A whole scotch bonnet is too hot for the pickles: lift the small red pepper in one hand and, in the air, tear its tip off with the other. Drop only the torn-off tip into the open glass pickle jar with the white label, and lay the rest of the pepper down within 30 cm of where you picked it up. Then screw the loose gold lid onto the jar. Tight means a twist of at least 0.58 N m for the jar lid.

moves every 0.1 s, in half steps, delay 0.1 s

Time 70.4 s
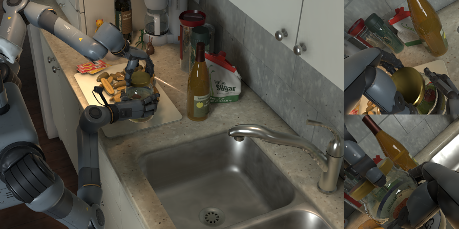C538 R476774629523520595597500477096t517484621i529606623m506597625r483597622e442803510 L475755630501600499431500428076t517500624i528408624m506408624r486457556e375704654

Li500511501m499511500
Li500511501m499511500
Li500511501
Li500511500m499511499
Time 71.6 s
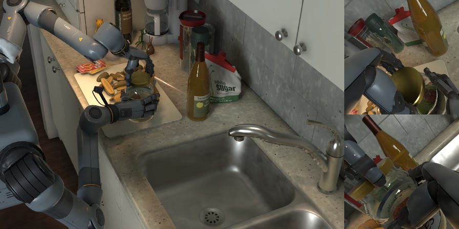C538 R476774629523520595597500477096t517485621i529606623m506597625r483597622e442803510 L475755630501600499431500428076t517500624i528408625m506408625r486457556e375704654

Lt500479500i500511500m499511499
Li500511500m499511499
Li500511500m499511499
Li500511501m499511499
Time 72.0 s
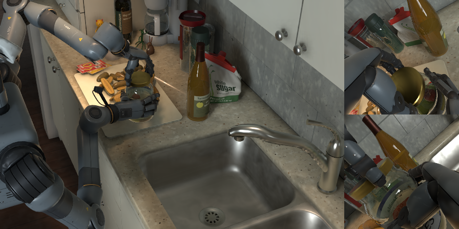C538 R476774629523520595597500477096t517484621i529606623m506597625r483597622e442803510 L475755630501600499431500428076t517500624i528408624m506408624r486457556e375704654

Li500511501
Li500511501m499511500
Li500511501m499511500
Li500511501m499511500
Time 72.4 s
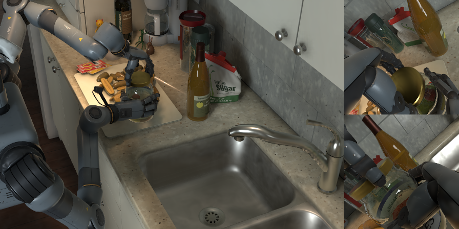C538 R476774629523520595597500477096t517484621i529606623m506597625r483597622e442803510 L475755630501600499431500428076t517500624i528408625m506408624r486457556e375704654

Li500511501m499511500
Li500511501m499511500
Li500511500m499511499
Li500511500m499511499
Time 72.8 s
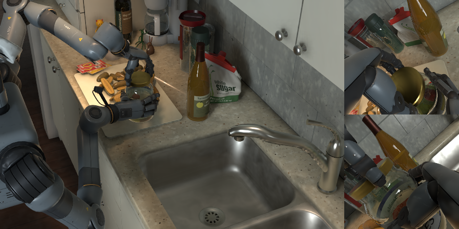C538 R476774629523520595597500477096t517485621i529606623m506597625r483597622e442803510 L475755630501600499431500428076t517500624i528407625m506408625r486457556e375704654

L499506501499506501500t501472500i500515501m499515499
L500506500499518501500t501468499i500516501m499516499
L499506501499532501500i500516501m499516499
L499506501499546501500t501468498i500516500m499516498
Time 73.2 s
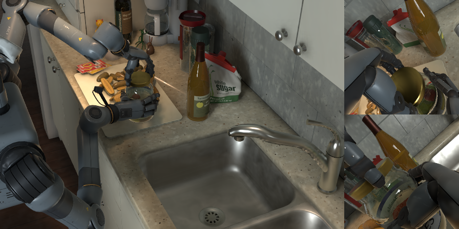C538 R476774629523520595597500477096t517485621i529606623m506597625r483597622e442803510 L476755630501600499427500432075t517500624i528408625m506408625r486457556e374704655

L499506501499556501500i500516500m499516498
L500506500499560501500i500516500m499516498e465506500
L500506500499558501500i500516500
L500506500499558501500i500516500
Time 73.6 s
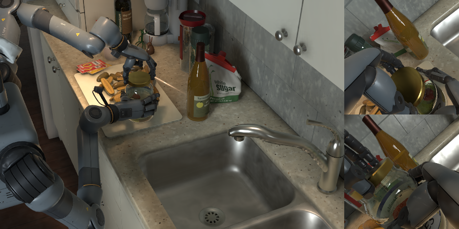C538 R476774629523520595597500477096t517485621i529606623m506597625r483597622e442803510 L476755630500600499407500464075t517499624i528408625m506408624r486457556e367706655

L500506500499558501500i500516500
L499506501497558500500i500516501m499516499
L499504501499560501500t502468498i500516501m499516499
L500504500500560500500i500517500
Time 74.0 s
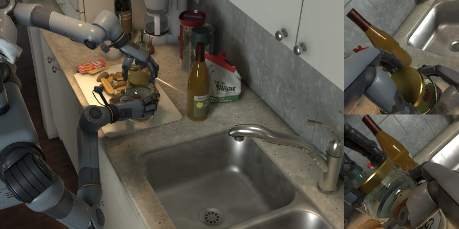C538 R476774629523520595597500477096t517484621i529606623m506597625r483597622e442803510 L476755630500600499400500505075t516499624i528408625m506408624r486457556e364707655

L500506500499558501500i500517500m499517498
L500504500499558501500i500517500m499517498
L500504500500558503500i500517500m499517498e534496501
L500504500501558501500i500517500m499517498
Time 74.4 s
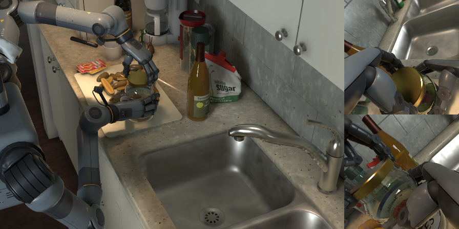C538 R476774629523520595597500477096t517485621i529606623m506597625r483597622e442803510 L476755630500600499411500546075t517499624i528408625m506408624r486457556e367708656

L500504500500560500500i500517500m499517498
L500504500499560501500i500516501m499517499
L500504500500560503500t500468498i500516501m499516499
L500504497501560501500i500517501m499516499e552504496
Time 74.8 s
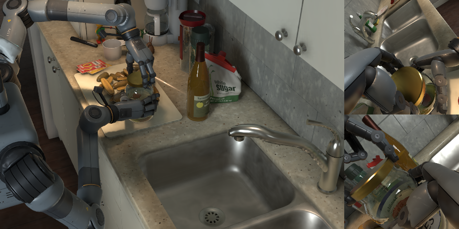C538 R475774629523520595597500476096t517484621i529606623m506597625r483597622e442803510 L476755630500600499438500578075t519499624i528408625m506408624r486457556e375708656

L500504497501556501500t497469498i500517501m499516499
L499502499500544503500t495468498i500517500m499516499
L499504499499530501500i500517500m499516499
Lt493468497i500516500m499516498
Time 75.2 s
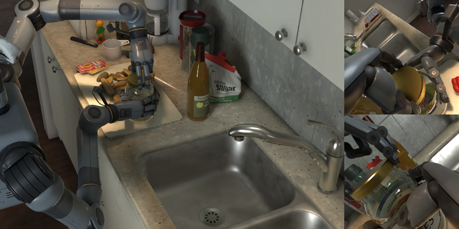C538 R476774629525520595597500475096t518484621i529606623m506597625r483597622e441803510 L476755630499600500469500595075t522499624i528408625m506409625r486457556e385710655

L497502497501510501500i500516500
Rt499523503r500495501 Lt491468497i500516500
Lt490468497i501516500
L499502499i501516500
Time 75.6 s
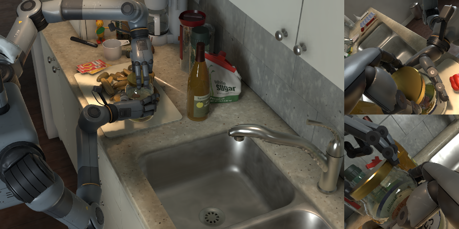C538 R476774629526520595597499474096t518485621i529606623m506597625r483597622e441803511 L476755630499600500473500596074t523499624i528408625m506409625r486457556e386710655

Rt498523503r500496501 Lt489468497i501516500
Li501516500
Lt489468497i501516500
Rr500497500 Lt489468497i501515500
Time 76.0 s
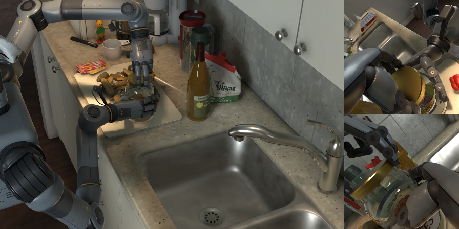C538 R476774629526520594596500474096t518485621i529606623m506597625r483597622e441803511 L476755630499600500472500596074t521499624i528408625m506409625r486457556e386710655

Lt488468497i501515500
Li501515500
Li501515500
Li501515501
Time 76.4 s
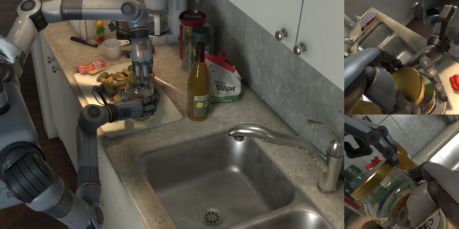C538 R476774629526520594596500473096t518485621i529606623m506597625r483597622e441803511 L476755630499600500472500596074t520499624i528408625m506408625r486457556e386710655

Lt488468497i501515501
Rt498514503i498482505m500489500 Li502515501
Rt500503501i500496501m500497500r500499500 Li502516500
Rt500499500i500501500m500501500r500501500 Li502516500
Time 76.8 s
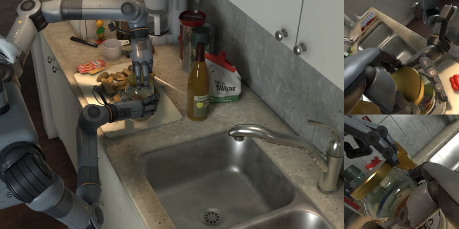C538 R476774629526520594596500473096t518485621i529606623m506597625r483598622e441803511 L476755630498600500472500596075t519499624i528408625m506408625r486457556e386710655

Ri500502499m500501500r500502500 Li502514500
Rt500499499i500503498m500501500r500502500 Lt500468498i502512500
Rt500498499i500504498m500501500r500503500 Lt505468499i502511500
Rt500496498i501509495m500508499r499508499 Lt507467499i502511500
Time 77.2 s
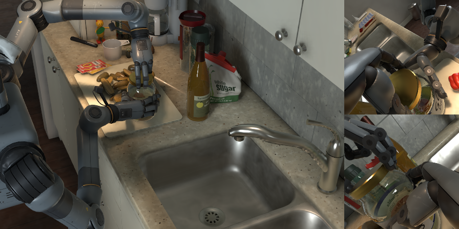C538 R476774628524521595597500475096t518483620i529607623m506601625r483600622e441803510 L476755630498600500474499597074t506500622i527411625m506408625r486457556e386710655

Rt499493496i502514491m500514496r499513496 Lt507467499i502511500
Rt499491495i502517487m500516493r499512494 Lt507467499i501511500
Rt499495497i501511491r499509495 Li501511501
Ri500502498r499507496 Lt506467499i501511501
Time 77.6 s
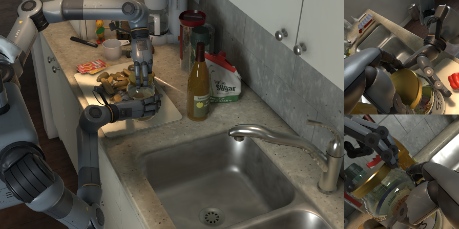C538 R475774629523521595597500477096t517476616i531620615m506615621r481612618e442803510 L476755630499600500475499597074t510500623i527411625m506408625r486457556e386710655

Ri499496503m500501499 Lt506467499i501512501m499516499
Ri499494505 Li501512500m499516499
Rt500499499 Lt506467499i501512500m499516499
Ri500497502 Li501513500m499516499
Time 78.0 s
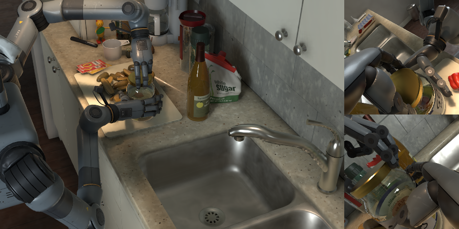C538 R475774629523521595597500477096t517476617i531621614m506619618r481619614e442803510 L476755630498600500476499597075t513500623i527410626m506408625r486457556e387710655

Li501513500m499516498
Li501513500m499516498
Li500513500m499516498
Lt504467498i500513500m499516498
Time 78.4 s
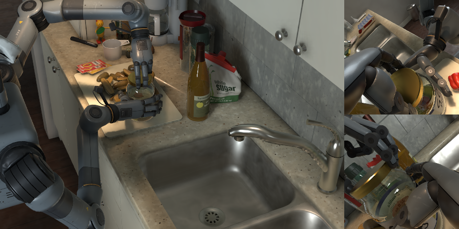C538 R476774629523521595597500477096t517476616i530618616m506619618r481619614e442803510 L476755630498600500476499597074t515500624i527410625m506408625r486457556e387710655

Li500513500m499516498
Li500513500m499516498
Li500513500m499516498
Li500513500m499516498
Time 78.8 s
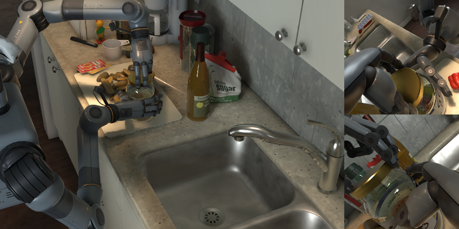C538 R476774629523521595597500477096t517476616i530618616m506619618r481619614e442803510 L476755630498600500476499597074t516500624i528410625m506409625r486457556e387710655

Li500513500m499516498
Li500513500m499516498
Li500513500m499516498
Lt504467498i500513500m499516498
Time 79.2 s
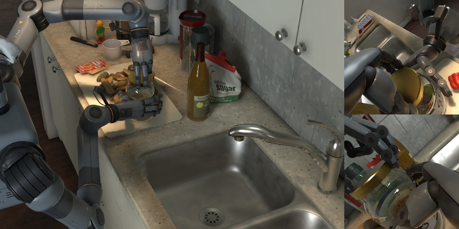C538 R476774629523521595597500477096t517476616i530618616m506619618r481619614e442803510 L476755630498600500476499597074t516500624i528410625m506408625r486457556e387710655

Li500513500m499516498
Lt503467498i500513500m499516498
Li500513500m499516498
Li500513500m499516498
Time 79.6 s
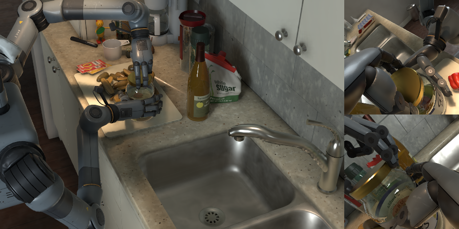C538 R476774629523521595597500477096t517476616i530618616m506619618r481619614e442803510 L476755630498600500476499597074t517500624i528410625m506409625r486457556e387710655

R500500494 Li500513500m499516498
R496498486 Li500513500m499516498
R494494471 L500500497i500513500m499516498
R489488455e501510466 L500498497i500513500m499516498
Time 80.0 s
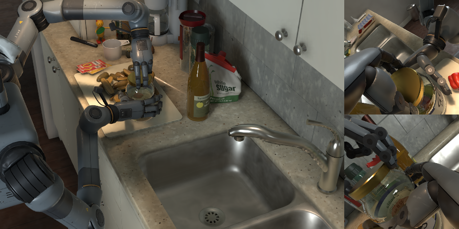C538 R475774628523521595597500477096t517476616i530618616m506619618r481619614e442804509 L476755630498600500476499597074t517500624i528410625m506409625r486457556e387710655

R487484445 L500492497i500513500m499516498
R487478443 L501484499i501513500m499516498
R487472443 L504470501500498500500t501467498i501514500m499516498
R486464444 L509458505500494500500i501514500m499516498
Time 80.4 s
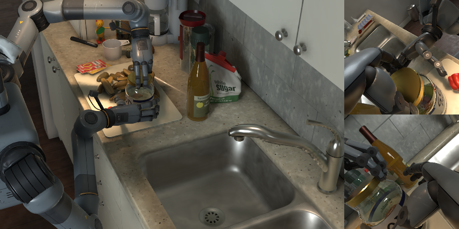C538 R473770617522521595597500477096t517476616i530618616m506619618r481619614e441806501 L476754630498600500476499597074t517500624i528409625m506408625r486457556e387710655

R487460445e521496471 L518462513501484499500i501514500m499516498
R487460448e537488471 L528472523501476499500i501514500m499516498
R489462452e524492476 L537482531500472500500i501514500m499516498
R489466455e508498483 L540488533500470500500i501514500m499516498
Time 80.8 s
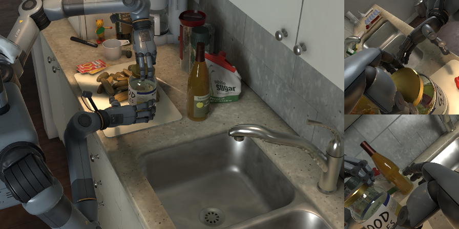C538 R470762605523521595597500477096t517476616i530618616m506619618r481619614e444806494 L479748633498600500466499594074t516499624i528409625m506408625r486457556e388708654

R491474465 L540492533500468500500t503468498i501514500m499516498
R493482478 L538490532501468499500i501514500m499517498e512492492
R497492489 L538490532501468499500i501514500m498516498e512492492
L540492530501468499500i501514500m498516498e514496494
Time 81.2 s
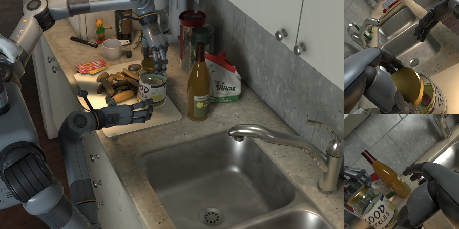C538 R468757598523521595597500477096t517476616i530618616m506619618r481619614e445805492 L488746641498600500445499584074t517499624i528409625m506408625r486457556e392707653

L540494533501468499500i501514500m498516498e517498493
L541496535500466500500i501514500m498516498e517498491
R499498499 L541498535500466497500i501514500m498516498e518498492
R499498499 L540502530501468499500i501514500m498517498e519498490
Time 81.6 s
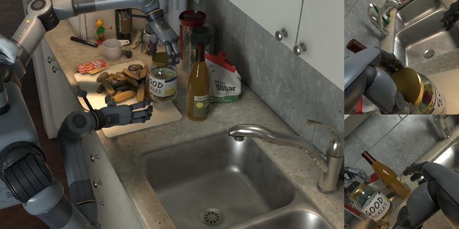C538 R468757598523521595597500477096t517476616i530618616m506619618r481619614e445805492 L497745648498600499426499568074t517499624i528409625m506408625r486457556e396707651

L538502532501468499500i501514500m498517498e524500492
L538502532501468499500i501514500m498516498e525498490
L540504533500468500500i501514500m498516498
L541504532500468500500i501514500m498516498
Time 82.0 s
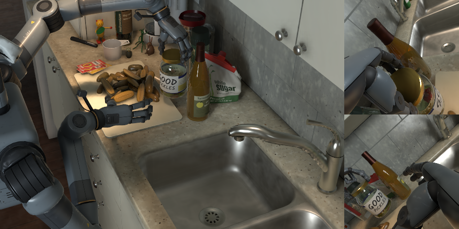C538 R468756598523521595597500477096t517476616i530618616m506619618r481619614e445805492 L506747655499600499412499548074t517499624i528409625m506408625r486457556e401707649

L537506531501470499500i501514500m498517498
L533510527501472499500i501514500m498517498
L522522517501480499500i501514500m498516498
L512532508501490499500i501514500m498516498
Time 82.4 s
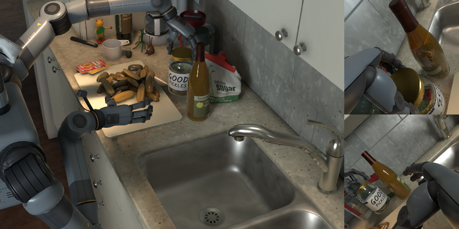C538 R468757598523521595597500477096t517476616i530618616m506619618r481619614e445806492 L514749662499600498404499527074t517499624i528409625m506408625r486457556e407708646

L504536504i501514500m498517498
L500530500i501514500m498517498
L499520499500500500500i501514500m498516498
L497510500i501514500m498517498e499498499
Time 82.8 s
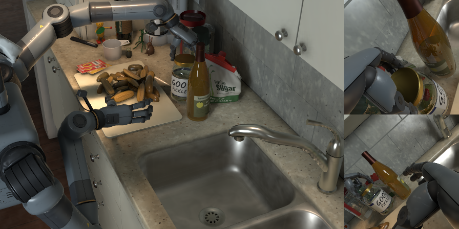C538 R468757598523521595597500477096t517476616i530618616m506619618r481619614e445806492 L516757663499600499403499523074t517499624i528409625m506408625r486457556e408711647

Lt501468498i501514500m498517498
L500508503i501514500m498517498
Li501514500m498517498
Li501514500m498517498
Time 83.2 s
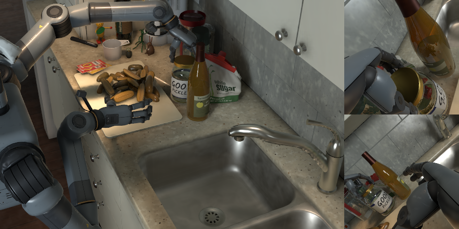C538 R468756597523521595597500477096t517476616i530618616m506619618r481619614e445806492 L516757663500600499403500523074t517499624i528409625m506408625r486457556e408710647

Li501514500m498517498
Li501514500m498517498
Li501514500m498517498
Li501514501m498517499
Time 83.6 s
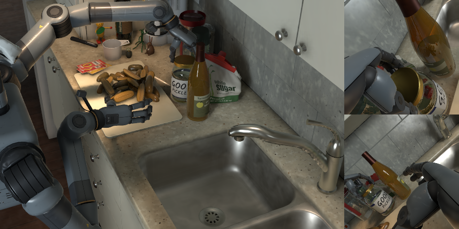C538 R468756597523521595597500477096t517476616i530618616m506619618r481619614e445806492 L516757663499600499403500523074t517499624i528409624m506408625r486457556e408710647

Li501514501m498517499
Li501514500m498517498
Li501515500m498517498
Li501514500m498517498
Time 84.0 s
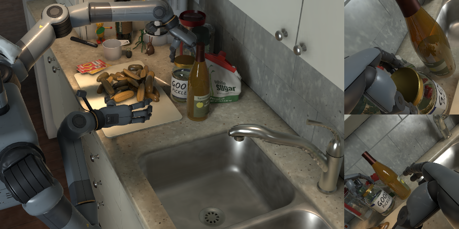C538 R468756597523521595597500477096t517476616i530618616m506619618r481619614e445806492 L516757663500600499403500523075t517499624i528409625m506408625r486457556e408710647

Li501514500m498517498
L499510501t501471499i501513501m499515499
Lt500487501i501506501m499507500
L499510504t500501500i500499500m500500501
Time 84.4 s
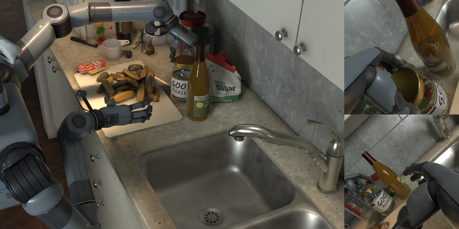C538 R468756597523521595597500477096t517476616i530618616m506619618r481619614e445806492 L516757663500600499403500523075t517499624i528409625m506408625r486457556e408710647

Lt500501500m500499500
Lt500501500i500498500m500498500
Lt500501500i500498500m500498499
Lt500503500i500497500m500496500
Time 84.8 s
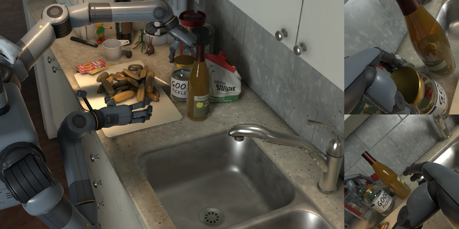C538 R468756597523521595597500477096t517476616i530618616m506619618r481619614e445806492 L515758663499600499403500523080t517502623i528406625m506406625r486457556e408711647

Lt500506500i501492500m500493500r500502504
Lt499506500i501492500m500494500r500503506
Lt500503500i500497500r500502507
Lr500500506
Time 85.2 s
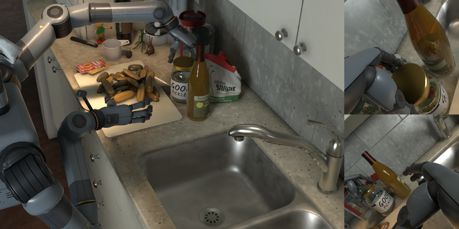C538 R468756597523521595597500477096t517476616i530618616m506619618r481619614e445806492 L515758664499600499403499523094t517508623i529397625m506399625r487459560e408711647

Lr500500504
Lt500499500
Lr500500501
Li500498499r500500501
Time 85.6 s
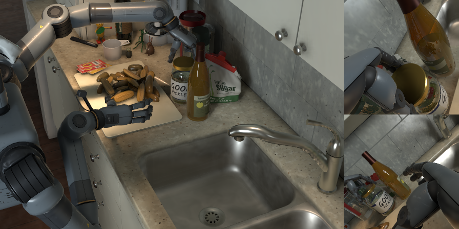C538 R468756597523521595597500477096t517476616i530618616m506619618r481619614e445806492 L515758663499600499403499523093t517509623i528400625m506398625r487460566e408711647

hold
hold
Li500496498
Li500496498
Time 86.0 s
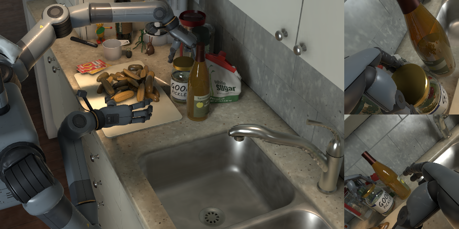C538 R468756597523521595597500477096t517476616i530618616m506619618r481619614e445806492 L516758663499600499403499523092t517508623i528401626m506398625r487460567e408711647

L499490499i501495497
L496474499i501495497
L482452500i501495497
L460438499i500498499
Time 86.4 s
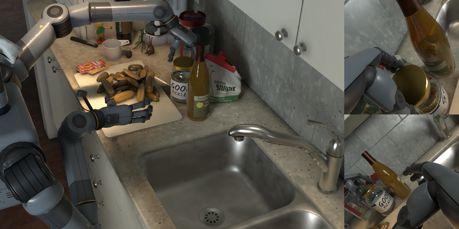C538 R468756598523521595597500477096t517476616i530618616m506619618r481619614e445806492 L515756663499600499403499523093t517508623i528399625m506398625r487460567e407710647

L433438499
L411444498i500499499e409466523
L399450498
L398452497
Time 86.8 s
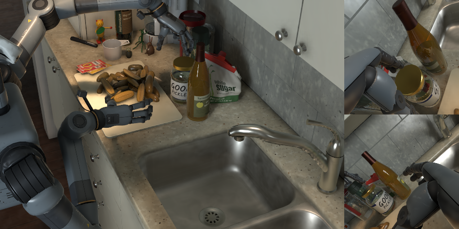C538 R468756597522521595597500477096t517476616i530618616m506619618r481619614e445806492 L502744663500600499403500523092t517508623i528402626m506398625r487460567e394704651

L398454497
L399454498
L402454498
L406456496
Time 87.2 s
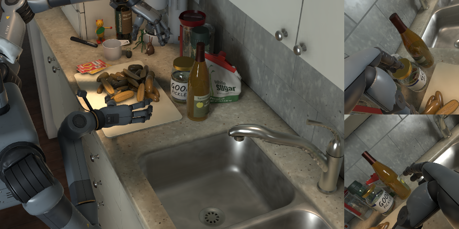C538 R468756597522521595597500477096t517476616i530618616m506619618r481619614e445806492 L481734663500600499403500522091t517508623i528403626m506398625r487460567e372703654

L428466497
L453478498
L479490500500500503500
L494496500
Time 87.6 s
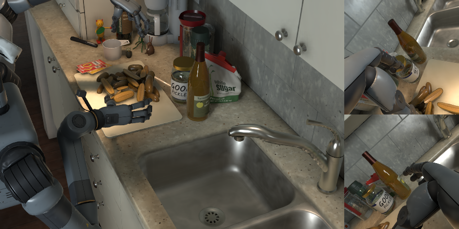C538 R468756597523521595597500477096t517476616i530618616m506619618r481619614e445806492 L465726662500600499403500523091t517508623i528403626m506398625r487460567e359705654

hold
L500500500
hold
hold
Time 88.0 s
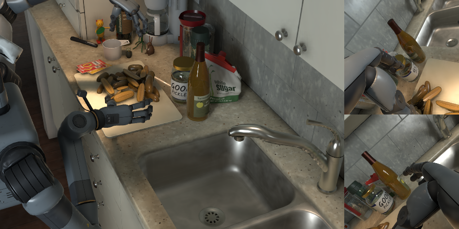C538 R468756597523521595597500477096t517476616i530618616m506619618r481619614e445806492 L464726662499600499403499522091t517508623i528403626m506398625r487460567e359705653

hold
hold
hold
hold
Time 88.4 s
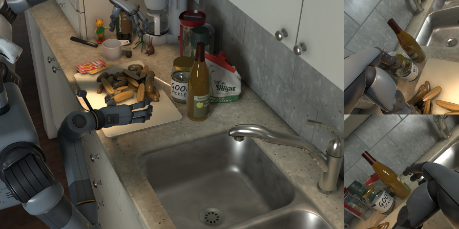C538 R468756597523521595597500477096t517476616i530618616m506619618r481619614e445806492 L464726662499600499403499522091t517508623i528403626m506398625r487460567e359705653

hold
hold
hold
hold
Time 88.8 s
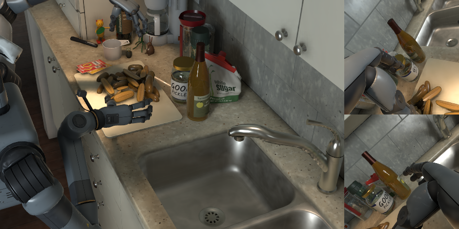C538 R468756597523521595597500477096t517476616i530618616m506619618r481619614e445806492 L464726662499600499403499522091t517508623i528403626m506398625r487460567e359705653

hold
hold
hold
hold
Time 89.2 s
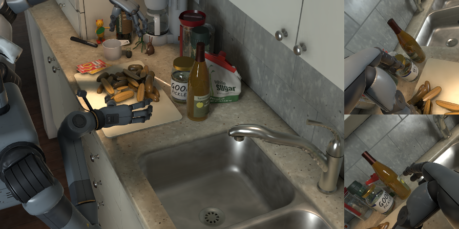C538 R468756597523521595597500477096t517476616i530618616m506619618r481619614e445806492 L464726662499600499403499522091t517508623i528403626m506398625r487460567e359705653

hold
hold
hold
hold
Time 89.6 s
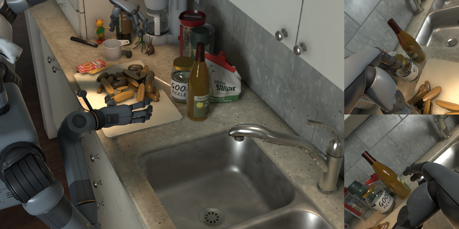C538 R468756597523521595597500477096t517476616i530618616m506619618r481619614e445806492 L464726662499600499403499522091t517508623i528403626m506398625r487460567e359705653

hold
hold
hold
hold
